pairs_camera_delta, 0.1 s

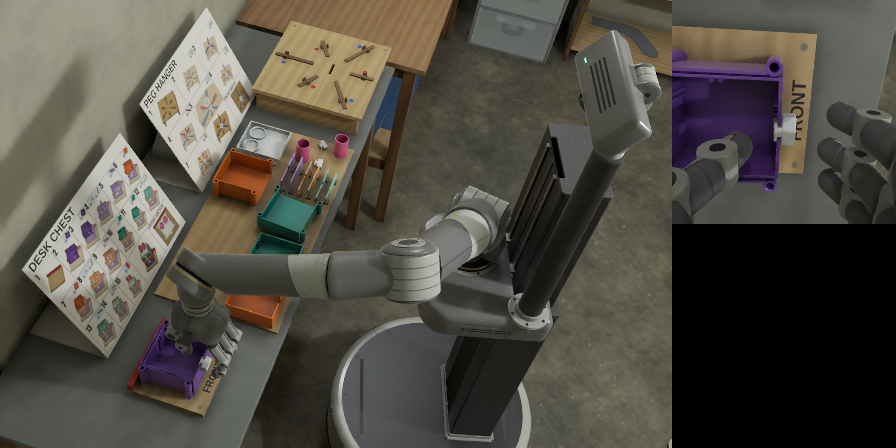R -279 268 1679, -7 64 77, 95 27 -13, 52, tips 0 -38 180, 30 41 182, 0 38 182, -30 41 183. Base. Camera 1608, 9 -63 -77

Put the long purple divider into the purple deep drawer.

grip=+97 thumb thumb_x=+0 thumb_y=-54 thumb_z=-3 index index_x=+0 index_y=+73 index_z=-17 middle middle_x=+0 middle_y=+52 middle_z=-3 ring ring_x=+0 ring_y=+73 ring_z=-17 | base forward=+0 left=+0 turn_left=+0.0
